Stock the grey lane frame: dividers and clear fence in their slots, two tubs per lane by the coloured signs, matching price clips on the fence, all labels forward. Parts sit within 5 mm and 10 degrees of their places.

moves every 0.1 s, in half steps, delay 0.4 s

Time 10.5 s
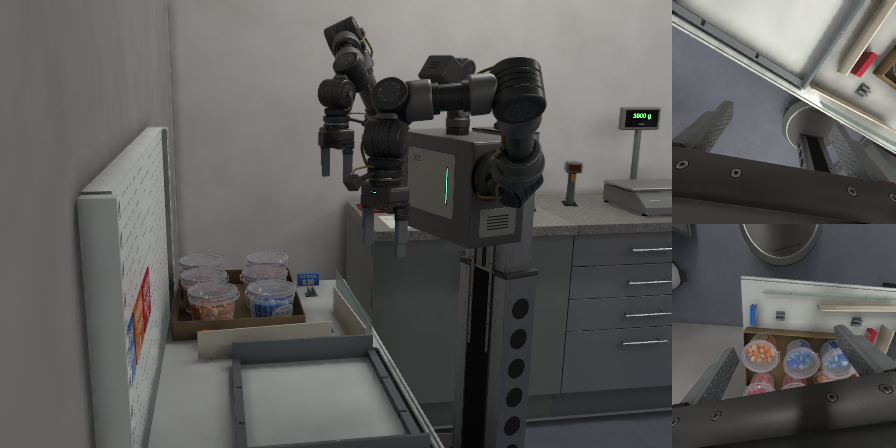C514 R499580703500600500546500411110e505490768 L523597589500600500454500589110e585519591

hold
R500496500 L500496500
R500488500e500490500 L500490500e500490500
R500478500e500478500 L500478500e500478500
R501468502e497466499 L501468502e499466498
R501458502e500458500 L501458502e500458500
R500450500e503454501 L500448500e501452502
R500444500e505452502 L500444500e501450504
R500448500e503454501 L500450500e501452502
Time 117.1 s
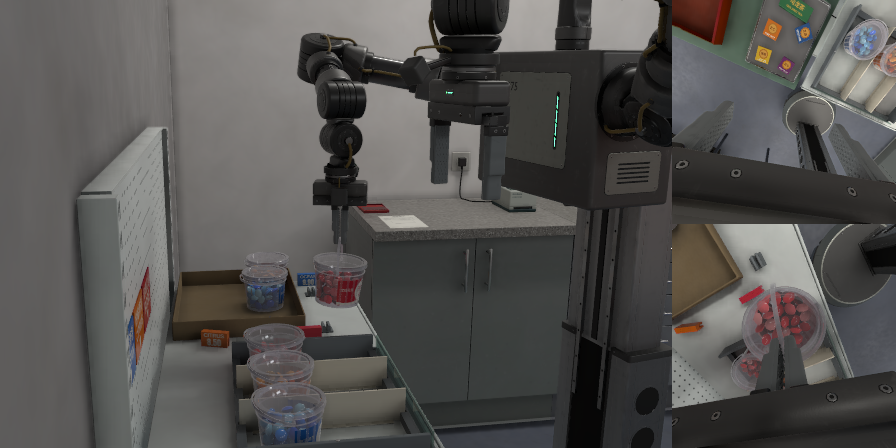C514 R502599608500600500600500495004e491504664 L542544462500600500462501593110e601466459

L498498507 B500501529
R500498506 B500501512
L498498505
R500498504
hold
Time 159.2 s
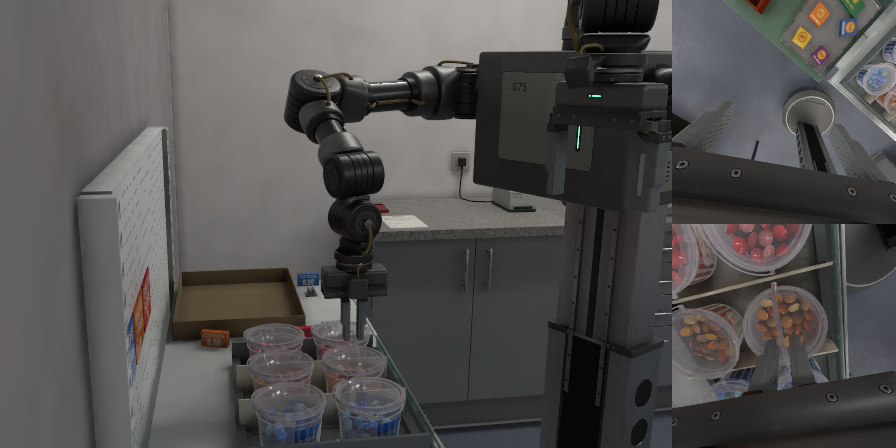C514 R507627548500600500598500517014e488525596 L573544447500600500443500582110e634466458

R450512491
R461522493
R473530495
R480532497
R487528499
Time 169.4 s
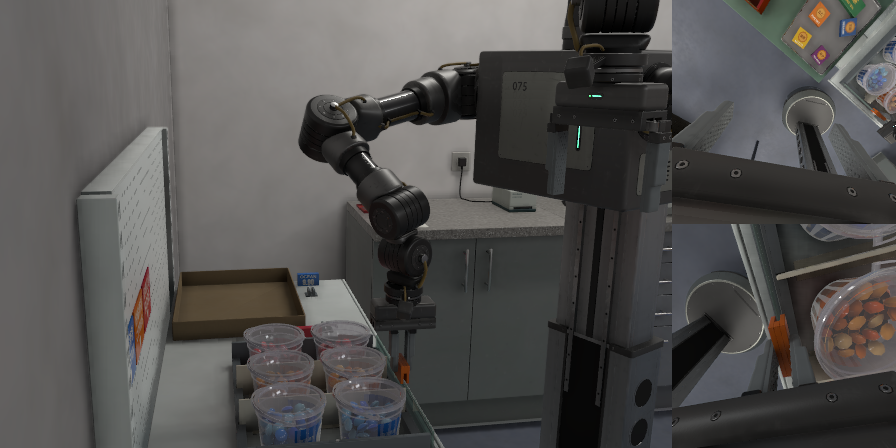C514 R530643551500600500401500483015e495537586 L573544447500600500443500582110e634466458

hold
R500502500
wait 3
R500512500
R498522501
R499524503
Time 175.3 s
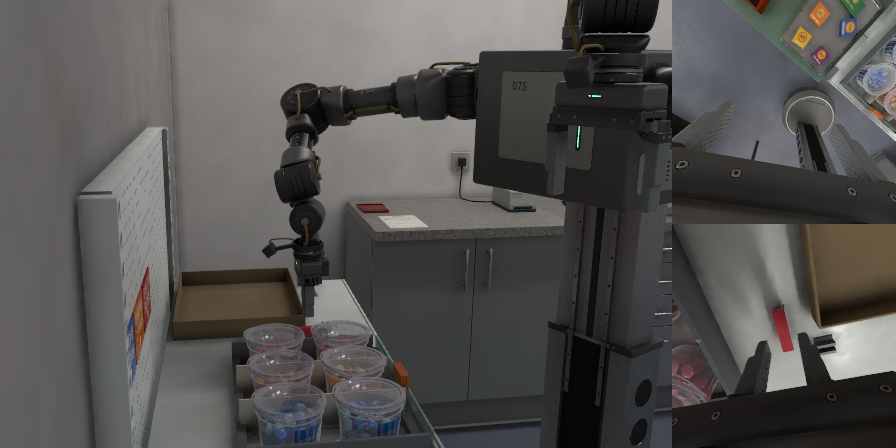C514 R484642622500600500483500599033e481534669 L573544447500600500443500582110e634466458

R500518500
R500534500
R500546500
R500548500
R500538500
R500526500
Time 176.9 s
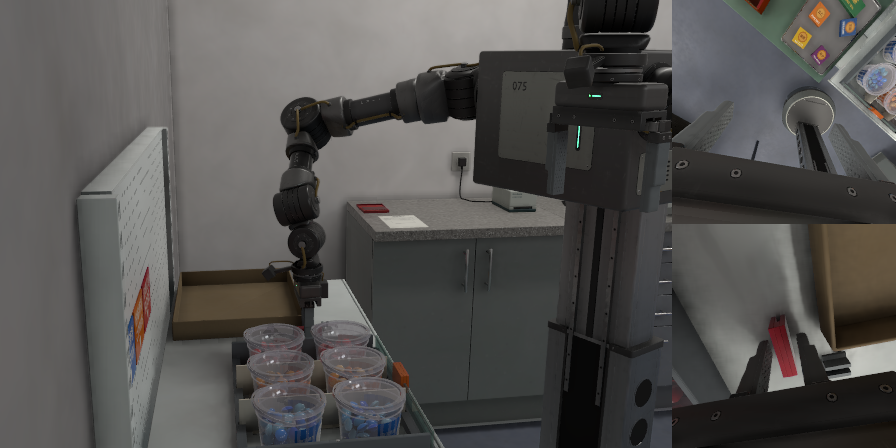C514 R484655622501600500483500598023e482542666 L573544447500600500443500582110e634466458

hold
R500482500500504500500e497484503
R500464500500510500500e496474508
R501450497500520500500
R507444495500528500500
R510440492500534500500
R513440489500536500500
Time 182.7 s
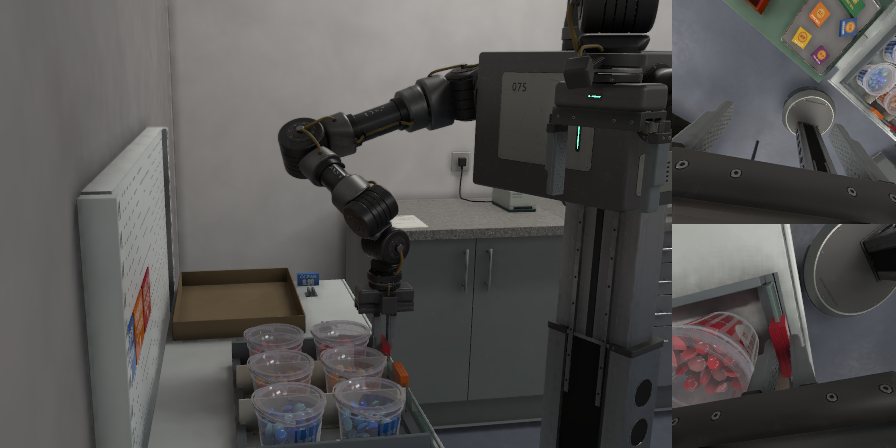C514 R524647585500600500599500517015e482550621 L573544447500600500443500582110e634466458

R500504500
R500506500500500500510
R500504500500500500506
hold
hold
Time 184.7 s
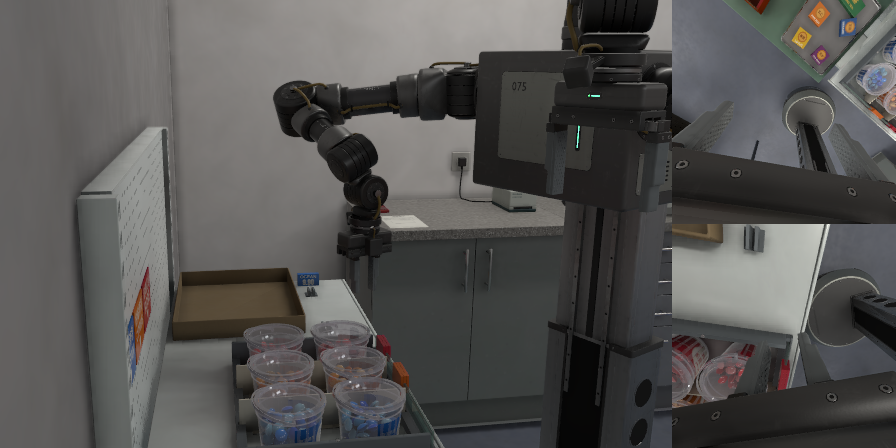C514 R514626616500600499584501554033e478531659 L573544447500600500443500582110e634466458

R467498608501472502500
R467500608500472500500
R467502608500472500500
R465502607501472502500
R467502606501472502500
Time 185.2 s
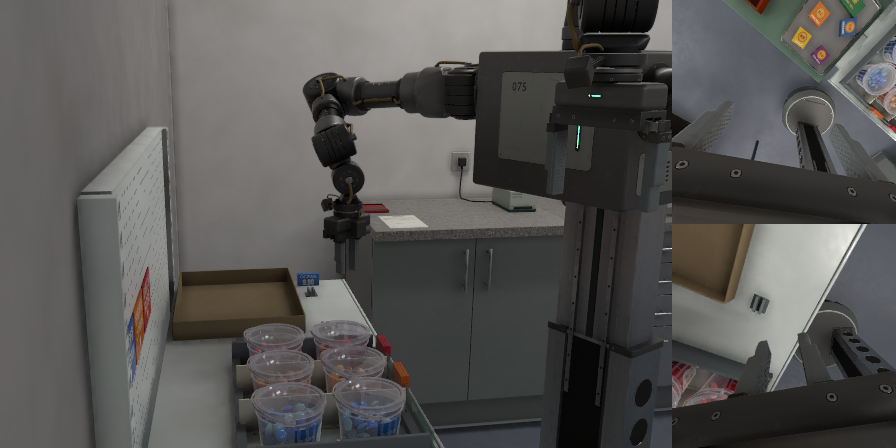C514 R505624644500600499567500574033e496527698 L573544447500600500443500582110e634466458

R467504606500470500500e574498545
R467508608502470499500e562504535
R467512606501470502500
R467514606501468502500
R467518608501468502500
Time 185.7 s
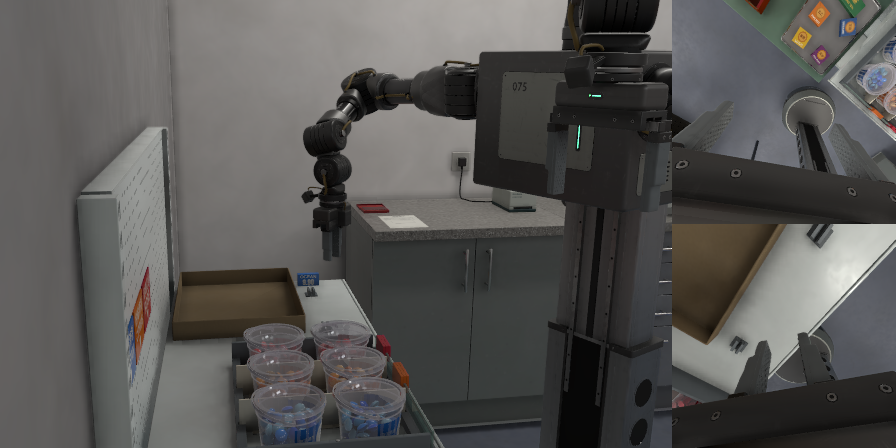C514 R496624672500600499547501588033e519525720 L573544447500600500443500582110e634466458

R467522606502468499500
R468530599502466499500
R469538590501466502500
R477544575501470502500
R483548553501474502500
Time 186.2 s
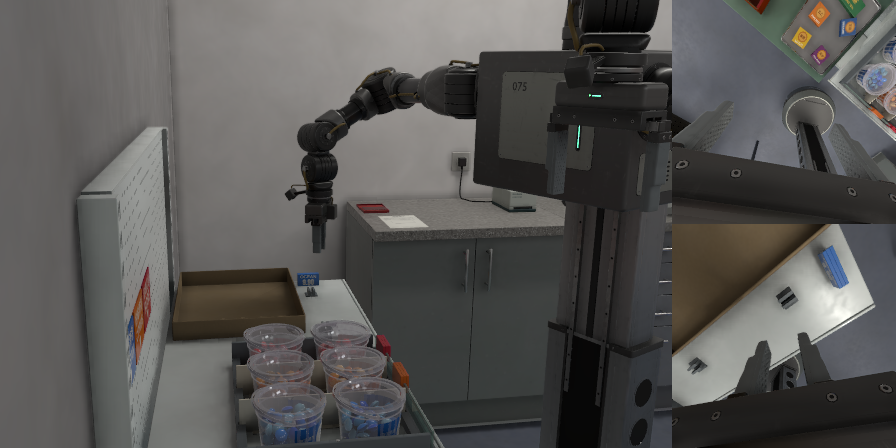C514 R488627700500600499521501598033e531524727 L573544447500600500443500582110e634466458

R488544532501480502500
R495532515501488502500
R500520504502494499500
hold
hold
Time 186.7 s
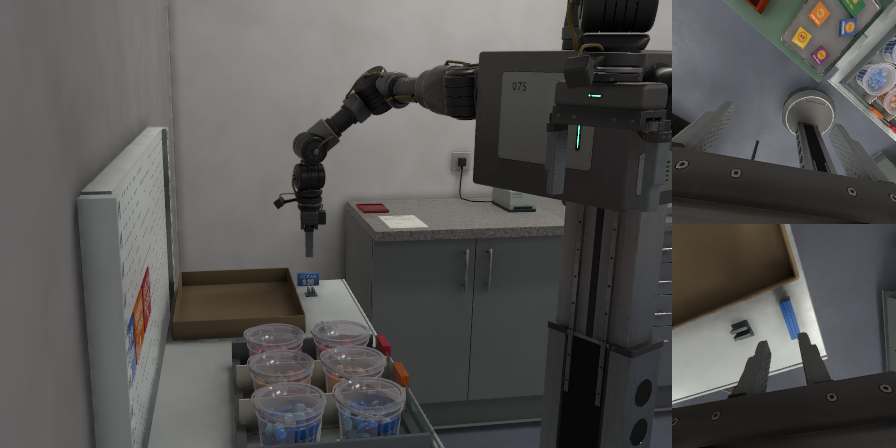C514 R481638722500600499494501600033e525524724 L573544447500600500443500582110e634466458

hold
R499518498
R499538496
R499550496
R499548498
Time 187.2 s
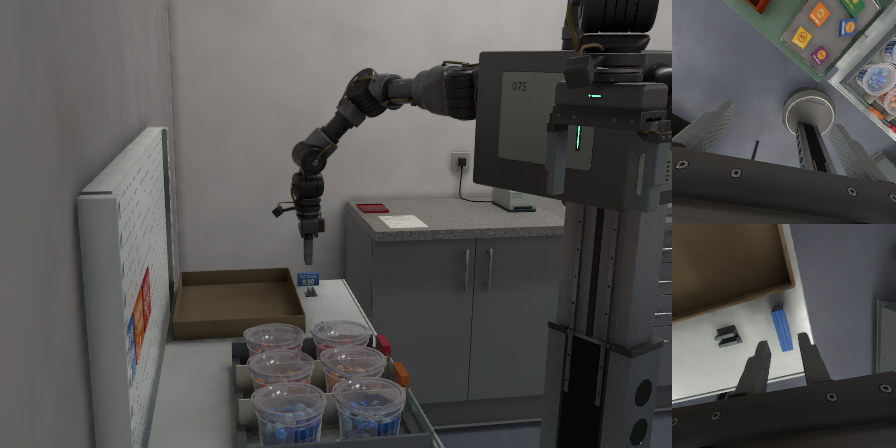C514 R480642724500600500488500599033e521526722 L573544447500600500443500582110e634466458

R500538500
R501526502
R503514501
hold
hold
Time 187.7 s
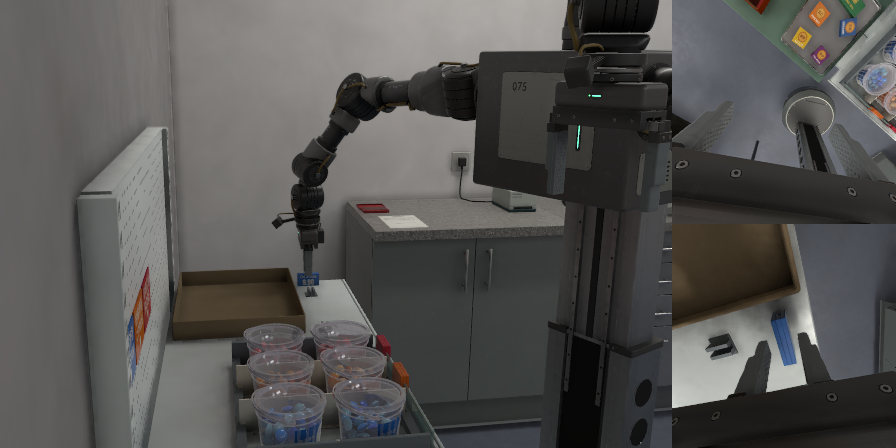C514 R480651723501600500488500599033e514529716 L573544447500600500443500582110e634466458

R500498500499498503468
hold
R500500500500500500500
hold
hold
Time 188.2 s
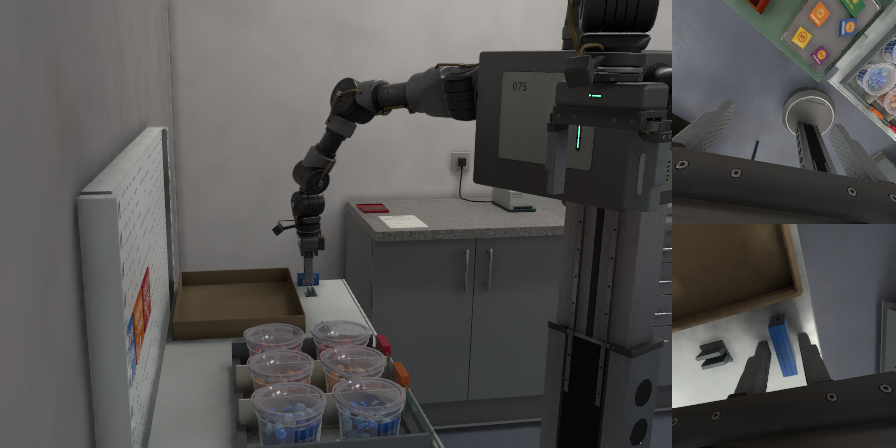C514 R480655723500600500488500599033e511531714 L573544447500600500443500582110e634466458

hold
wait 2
R500480500500498500500
R502456493500494500500
R508432476500486500500e550466543
R513418455500478500500e556464541
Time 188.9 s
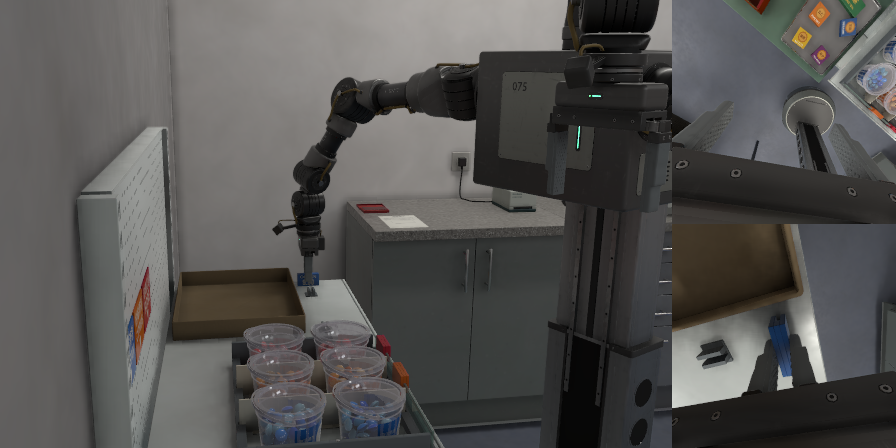C514 R480655723500600500488500599015e511530714 L573544447500600500443500582110e634466458

R520418433500472500500
R524430410499470498500
R526446399499472498500
R526458392499474498500
R529466387499474498500
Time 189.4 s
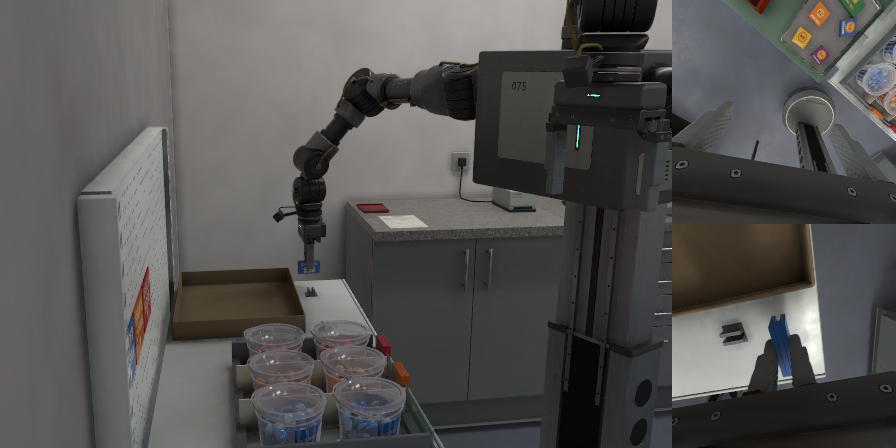C514 R481643719499600500479500598015e521524722 L573544447500600500443500582110e634466458

R529474389499474498500
R530478386500474500500
R530482386500476500500
R530484384499476498500
R530488386499476498500
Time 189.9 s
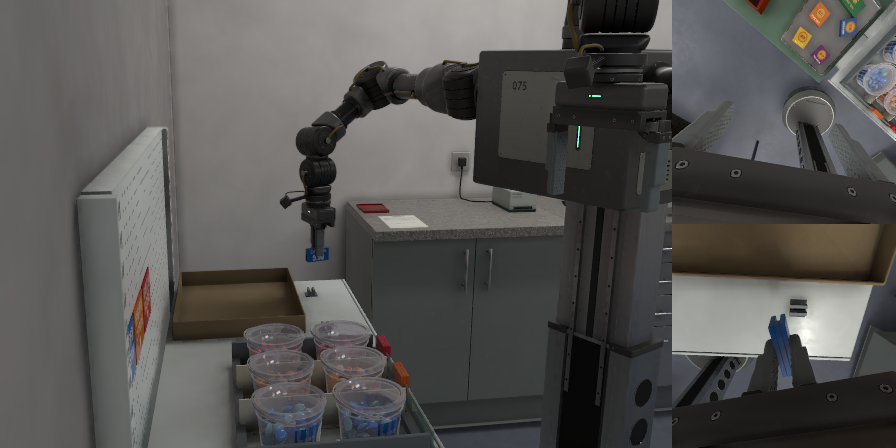C514 R488628693500600500455500589015e525521724 L573544447500600500443500582110e634466458

R530490384500478500500
R532492384500478500500
R530494386499478498500e411520405
R530494386499478498500
R529494387500478500500
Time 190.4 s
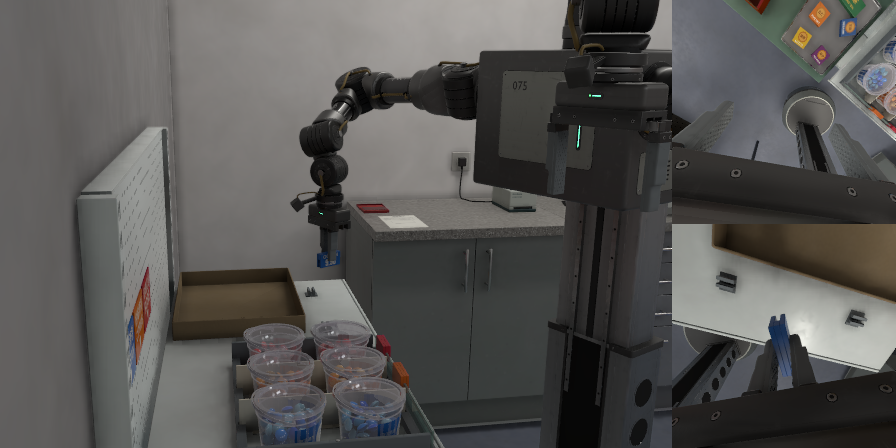C514 R496624664500600500436500577015e512525715 L573544447500600500443500582110e634466458

R532498386500478500500e422508358
R532500386500478500500e428490345
R530498384500478500500e441480336
R530500386499480498500e463488343
R532500386499480498500e479498350
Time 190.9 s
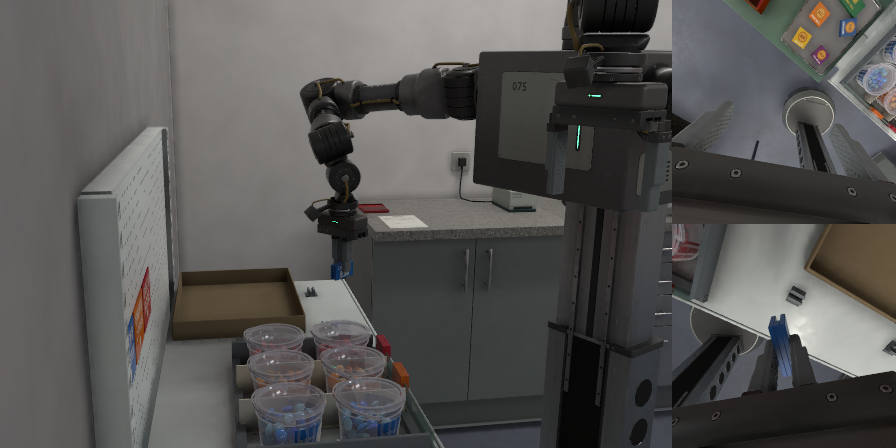C514 R504622634500600500422500563015e489531688 L573544447500600500443500582110e634466458

R532502386498478501500e490504359
R532502386498478501500e503490354
R532502386500478500500e513480357
R530502384500478500500e522488370
R530504384500478500500e528500385
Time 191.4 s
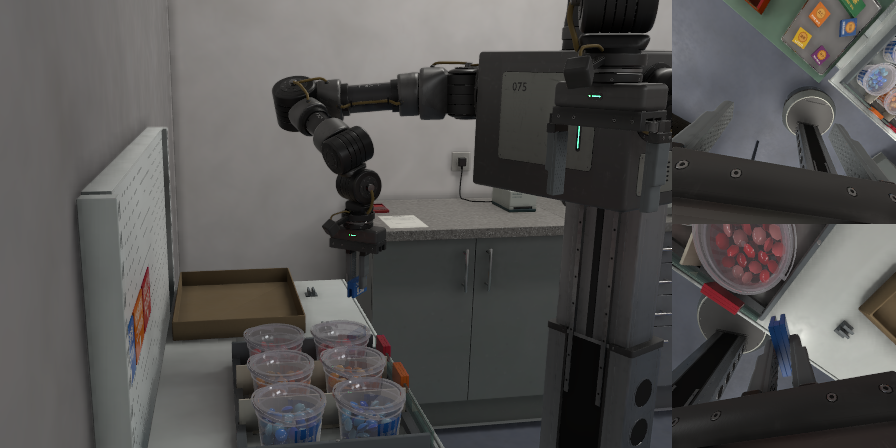C514 R512622605500600500412500547015e476529648 L573544447500600500443500582110e634466458

R531506388498478501500e534506396
R530508386498478501500e541506397
R529510389498478501500e546506404
R530510386499476498500
R531512388499476498500
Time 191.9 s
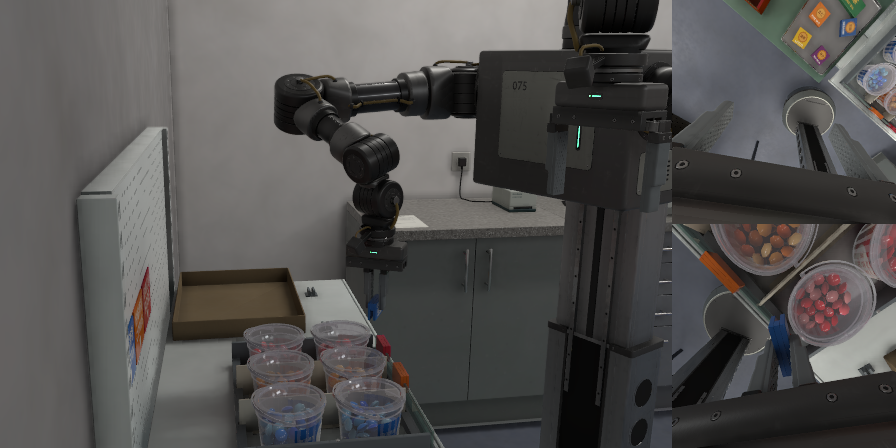C514 R520623575500600500404500529015e481527612 L573544447500600500443500582110e634466458

R530516386498476501500
R529522389498476501500
R528530396498476501500
R525538406498476501500
R517546432498480501500
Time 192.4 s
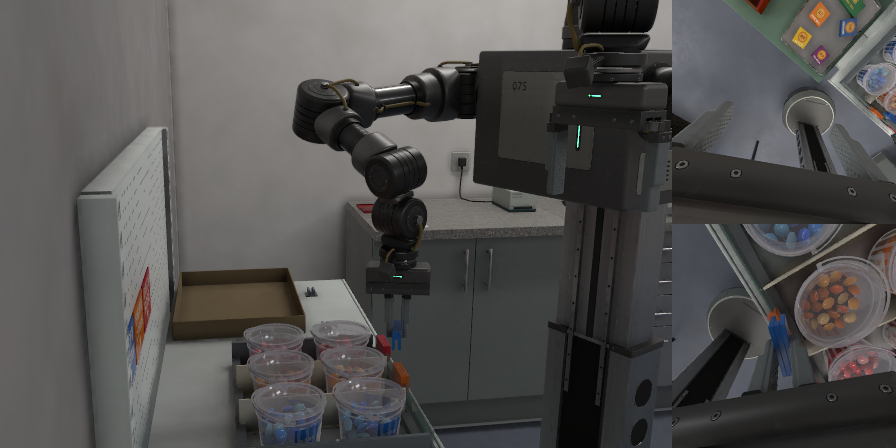C514 R528626545501600500400501508015e493529587 L573544447500600500443500582110e634466458

R510552458499484503500
R502544482
R499532496
hold
R501506502
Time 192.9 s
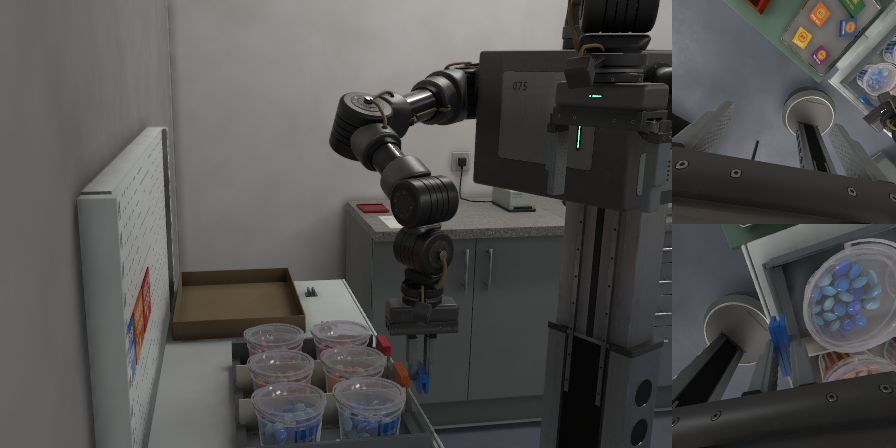C514 R535634520501600500401501487015e511535568 L573544447500600500443500582110e634466458

hold
hold
R498500501
R498502501502498499500
R498506501
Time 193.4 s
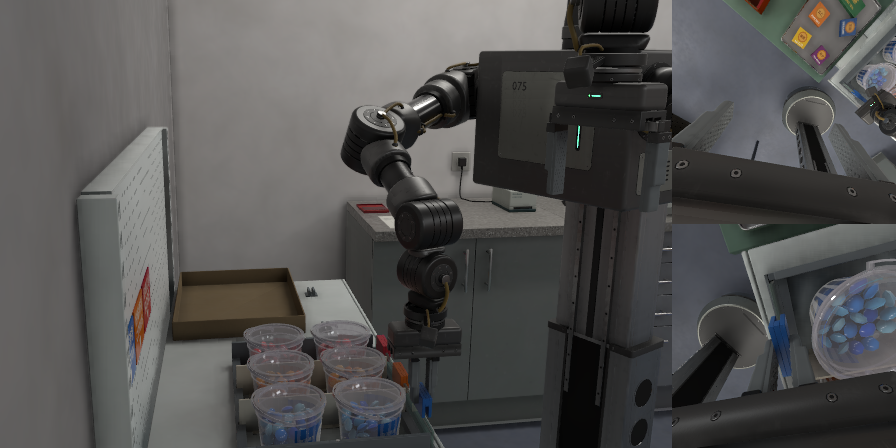C514 R535641517500600499401500484015e516540566 L573544447500600500443500582110e634466458

R501510502
R501512502
R500510500
R500506500
hold
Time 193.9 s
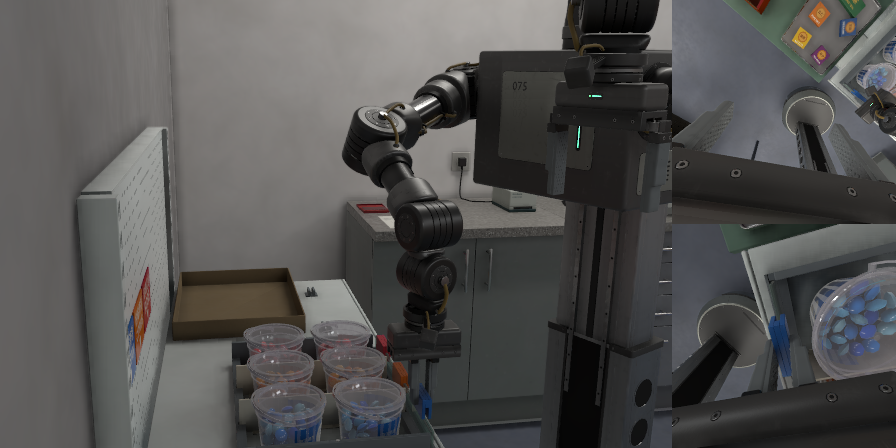C514 R535642517500600500401500483015e516540566 L573544447500600500443500582110e634466458

hold
hold
R500512500
R500522500
R500524500e506526504
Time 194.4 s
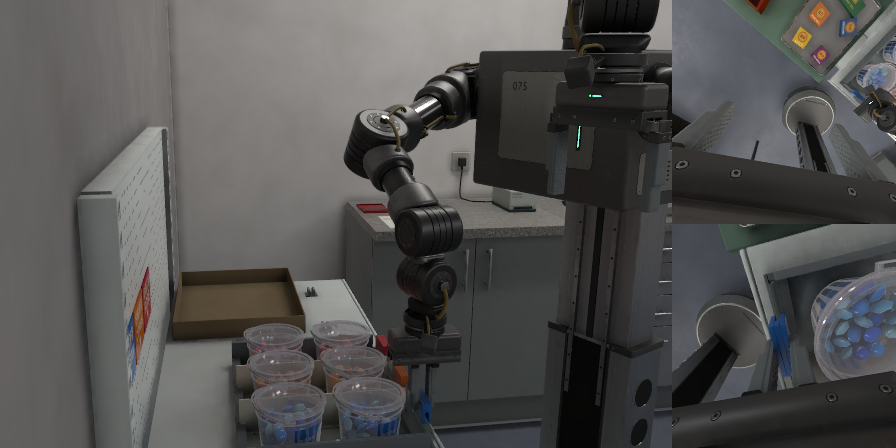C514 R535644517500600500402500483015e517542566 L573544447500600500443500582110e634466458

R498518501e501526508
R501512502e500516506
R499510503500500500500
hold
hold
R499502503
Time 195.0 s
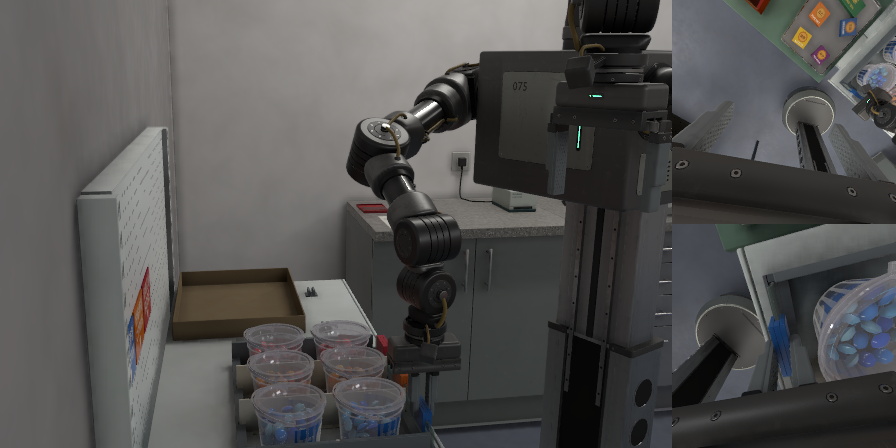C514 R535648517500600500402500483015e517546566 L573544447500600500443500582110e634466458

R499496503
R498494501
R500494500
hold
hold
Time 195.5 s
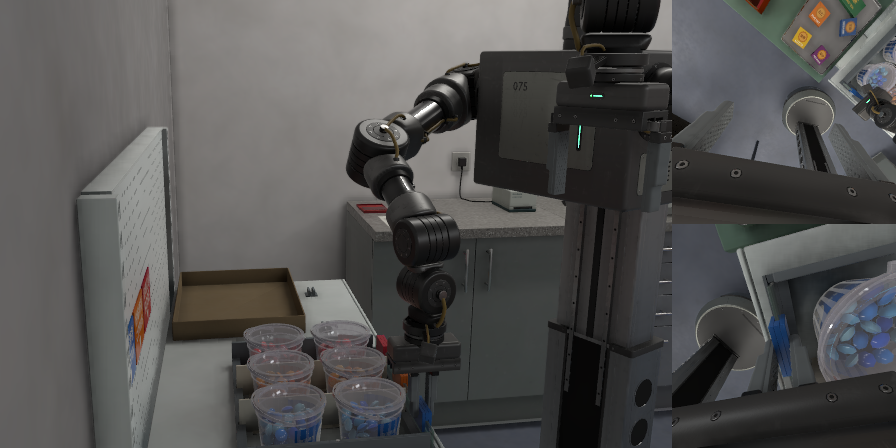C514 R535648517500600499402500483015e517546566 L574544447500600500443500582110e634466458

hold
hold
R500494500
R500488500
R500486500
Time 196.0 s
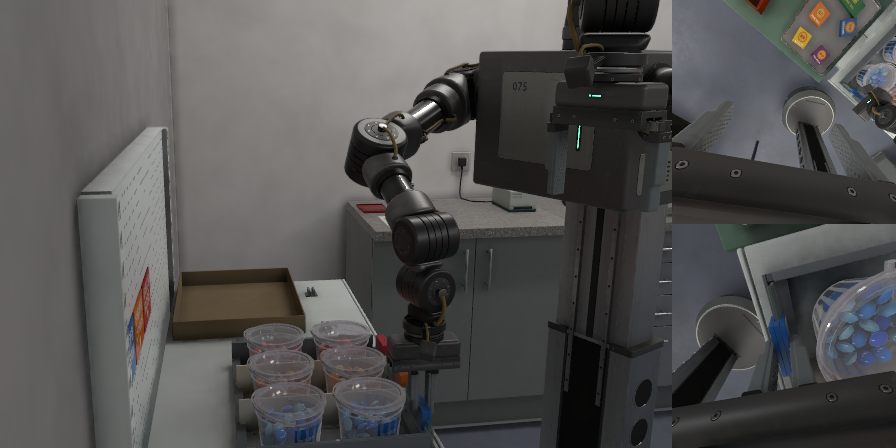C514 R535647517500600499401500483015e517546567 L573544447500600500443500582110e634466458

R501490502
R501494502
hold
hold
R500492500
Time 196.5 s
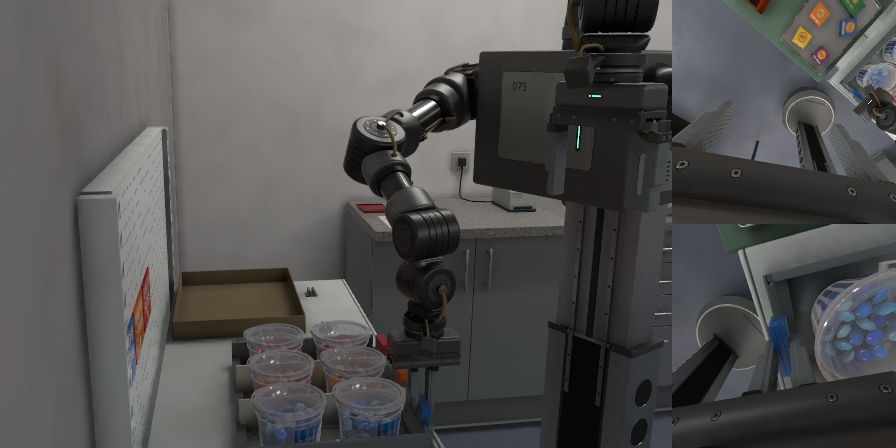C514 R535645517500600499402500483015e516544567 L573544447500600500443500582110e634466458

R500484500
R500482500
R500488500
R498494501
hold
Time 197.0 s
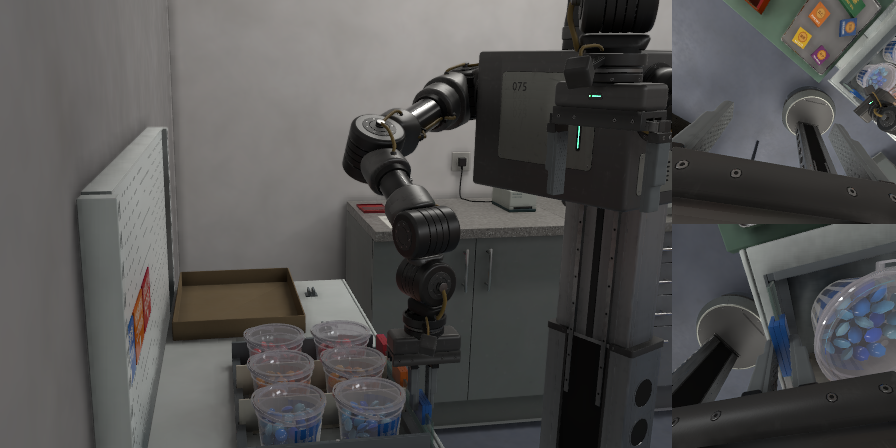C514 R535644517500600499401500483015e516544567 L573544447500600500443500582110e634466458

R501498502
hold
hold
R501502502
R501506504
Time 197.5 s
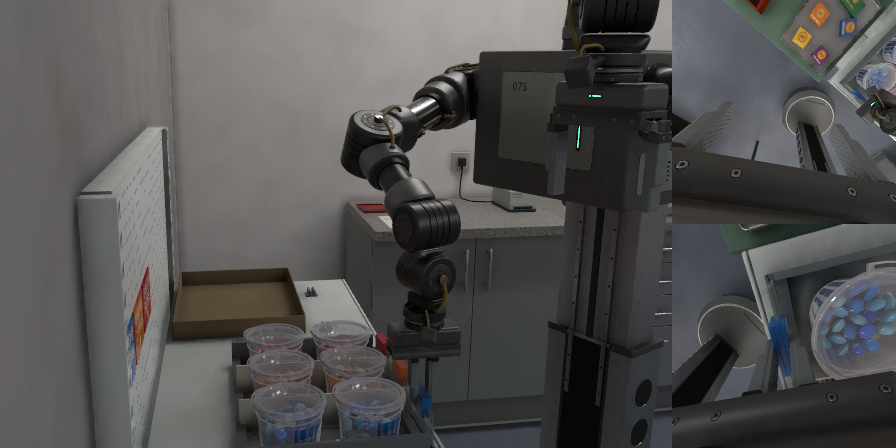C514 R535642517500600499402500483015e515542567 L573544447500600500443500582110e634466458

R501512504
R501514502
R500516500
R500516500
R500518500
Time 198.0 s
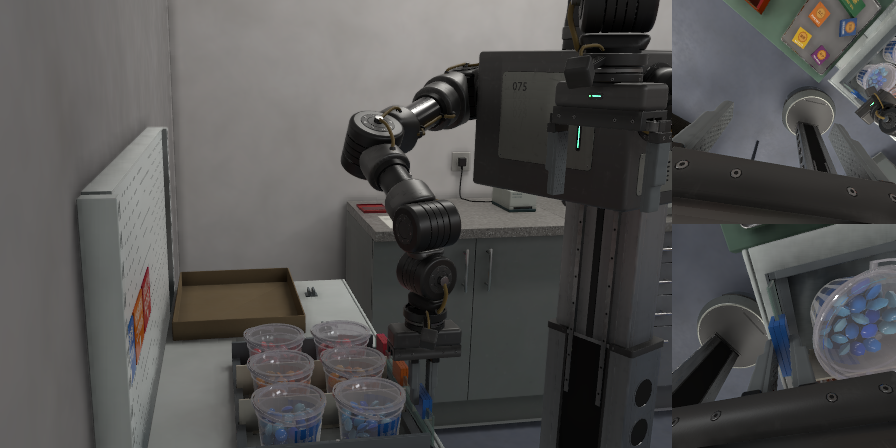C514 R535642518500600500402500483015e515542567 L573544447500600500443500582110e634466458

R500518500
R499516498
R500514500
R500514500
hold
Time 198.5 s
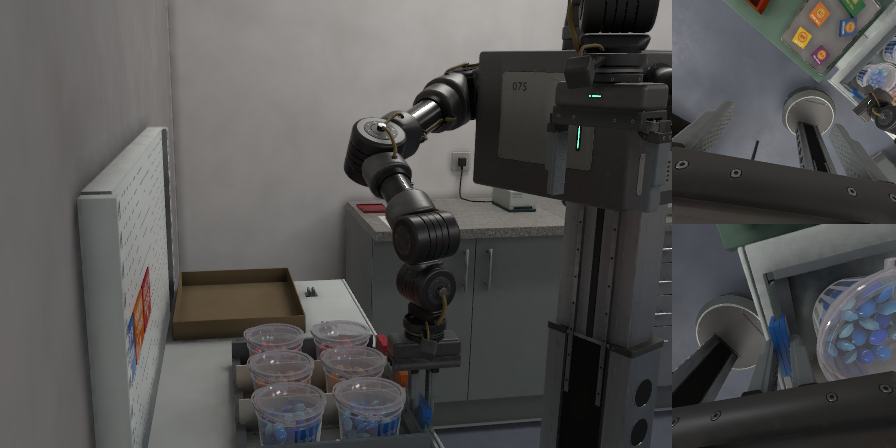C514 R535647518500600500402500483015e516545567 L573544447500600500443500582110e634466458

hold
hold
hold
R500508500
R500504500500500500510
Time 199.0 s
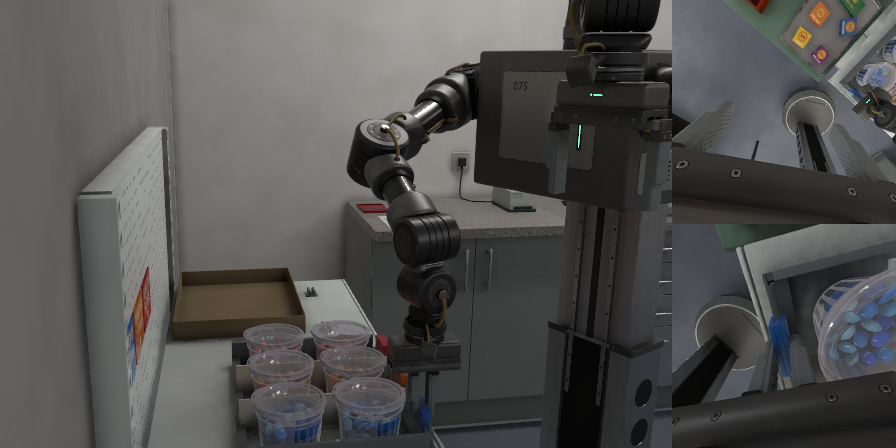C514 R535648518500600499401500483015e517546566 L574544447500600500443500582110e634466458

R500502500500500500506
hold
hold
hold
hold
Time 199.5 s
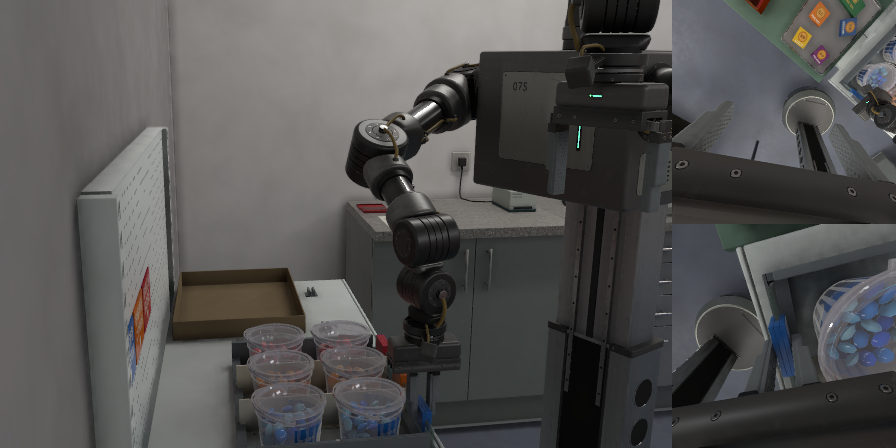C514 R535648518500600499401500483025e517546567 L573544447500600500443500582110e634466458

R500496500
R500480500
R500460500
R501432502
R508412505
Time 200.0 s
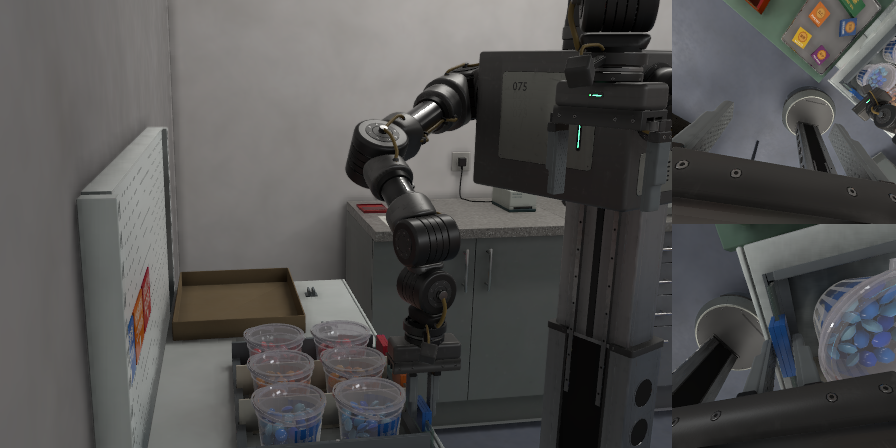C514 R535648518500600500401500483021e517546567 L573544447500600500443500582110e634466458

R526412514
R548428521502500499540
R556456524
R554476525
R542492521
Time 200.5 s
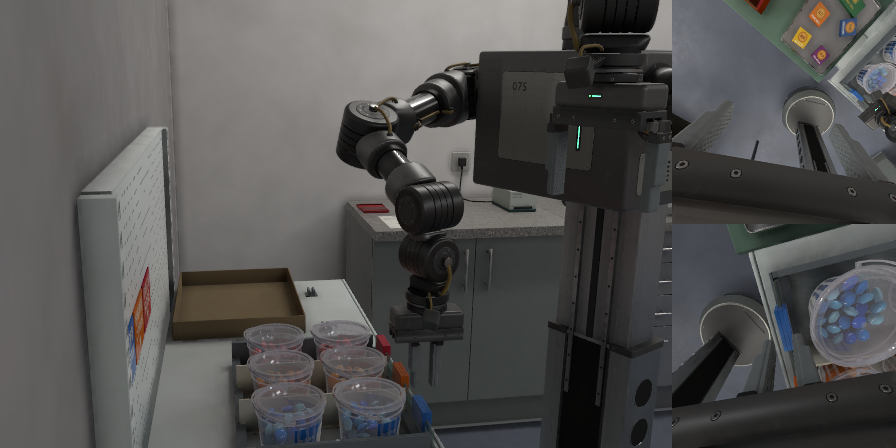C514 R536632518500600499401500483021e513538567 L573544447500600500443500582110e634466458

R528498513
R513500506
R505500502
hold
hold
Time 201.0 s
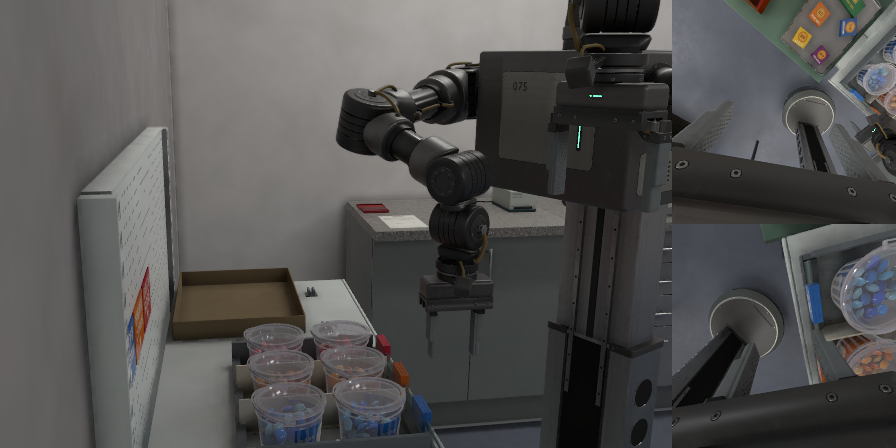C514 R549624524500600500401500483061e512532567 L573544447500600500443500582110e634466458

hold
hold
hold
hold
hold
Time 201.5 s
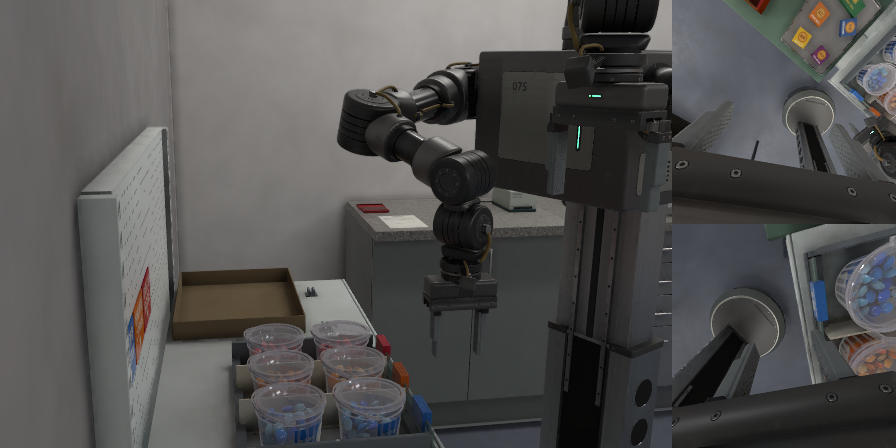C514 R550624524500600500401500483061e513532566 L573544447500600500443500582110e634466458

hold
hold
hold
hold
hold
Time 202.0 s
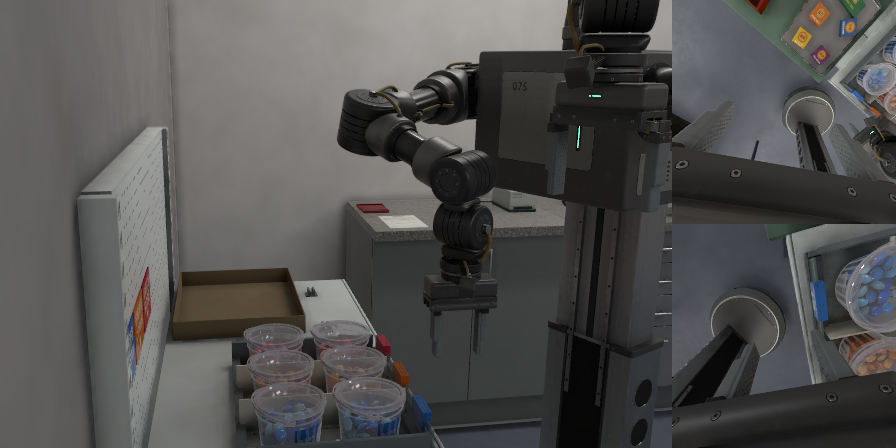C514 R550624524500600500401500483061e513532566 L573544447500600500443500582110e634466458

done
